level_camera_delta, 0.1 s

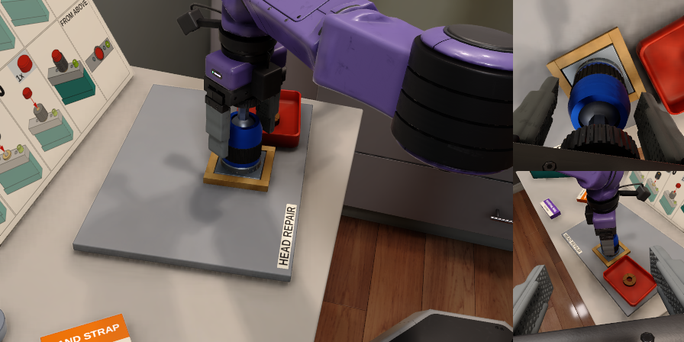R 171 260 850, -54 50 -68, -79 -2 62, 94. L 12 496 677, 0 100 0, 72 0 70, 74. Base. Camera 570, 4 64 77, 100 -6 0

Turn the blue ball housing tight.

R500500500 L500475500 B500500500
